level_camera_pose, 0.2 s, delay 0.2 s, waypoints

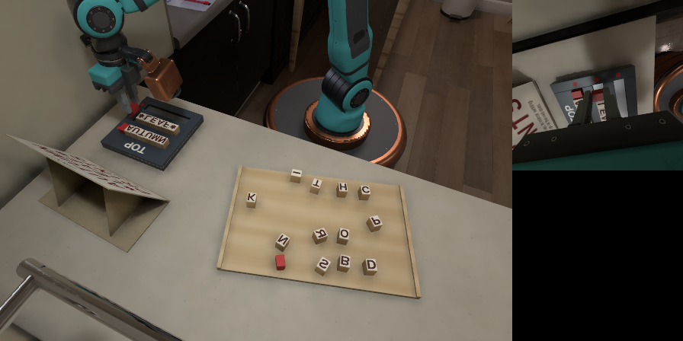R -289 516 598, 0 100 0, 41 0 91, 20. Camera 1363, 1 79 61, 100 -2 0
R428629399500600500541500591020

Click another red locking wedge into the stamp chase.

R428631399500600500541500591000
